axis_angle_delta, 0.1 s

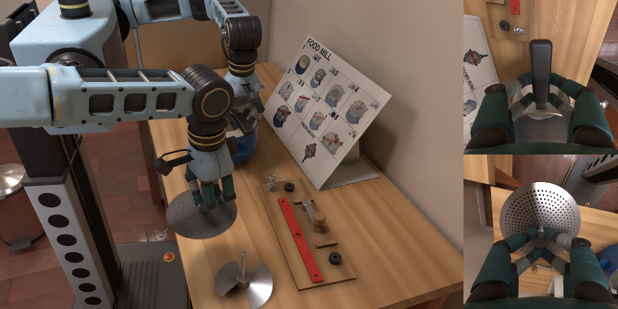R 322 -375 205, 0 0 -100, -41 91 0, 5, tips 19 -10 130, 19 11 130, -19 5 128, -19 -5 128. L 408 -86 193, -1 7 -100, -98 -21 -1, 19, tips 19 18 130, 19 -17 130, -19 -17 131, -19 19 130. Base. Camera 319 -849 680, 7 79 -61, 100 -9 0

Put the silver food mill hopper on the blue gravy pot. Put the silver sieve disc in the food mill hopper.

right position: 0.0 0.0 0.1; rotation: -0.88 0.48 -0.06 0.1; gripper: 0.0; thumb: 0.0 1.9 -1.0; index: 0.0 -3.2 -2.1; middle: 0.0 -2.4 -1.6; ring: 0.0 2.4 -1.6
left position: 0.0 0.1 -0.2; rotation: 0.89 0.41 -0.19 1.3; gripper: 0.4; thumb: 0.0 -2.5 -1.1; index: 0.0 3.8 -2.5; middle: 0.0 3.8 -2.5; ring: 0.0 -3.7 -2.3
base: 0.0 0.0 0.0
